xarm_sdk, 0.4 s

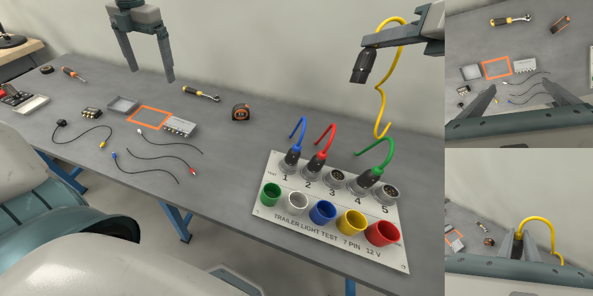R 717 -69 350, 64 58 -50, 56 -80 -20, 24. L 509 465 244, 0 0 -100, 0 -100 0, 128. Base. Camera 124 37 538, 57 28 -77, 45 -89 0
right.set_servo_cartesian([717.1, -69.5, 350.0, -158.2, -57.1, 16.3])
right.set_gripper_position(156)
left.set_servo_cartesian([508.7, 464.5, 244.4, 179.8, 0.1, 0.0])
left.set_gripper_position(850)
base.move(0.0, 0.0, 0.0)

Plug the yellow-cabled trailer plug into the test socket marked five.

right.set_servo_cartesian([662.0, -160.8, 347.4, -157.6, -66.6, 21.7])
right.set_gripper_position(0)
left.set_servo_cartesian([508.0, 462.8, 245.6, 180.0, 0.0, 0.0])
base.move(0.0, 0.1, 0.0)
